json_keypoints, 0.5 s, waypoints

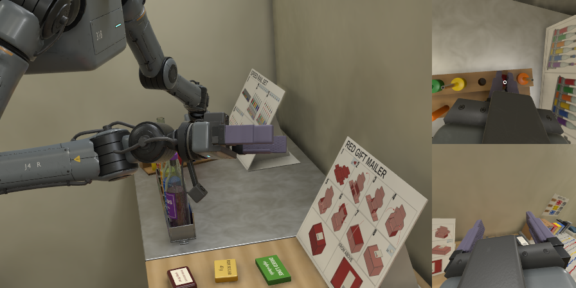R 459 -365 464, 99 -13 3, -13 -87 47, 94. L 84 852 66, -16 51 -84, 95 31 0, 12. Base. Camera 536 -1321 788, -17 93 -32, 99 15 -9
{"right": {"points": [340.7, -349.1, 459.9, 467.2, -315.4, 437.3, 451.8, -415.0, 490.6]}, "left": {"points": [103.6, 790.5, 166.8, 99.0, 856.8, 65.7, 68.8, 846.9, 65.5]}, "base": [0.0, 0.0, 0.000]}

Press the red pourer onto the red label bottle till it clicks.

{"left": {"points": [105.0, 790.1, 191.0, 93.9, 854.2, 89.7, 74.9, 847.9, 89.8]}, "base": [-0.1, 0.0, 0.000]}
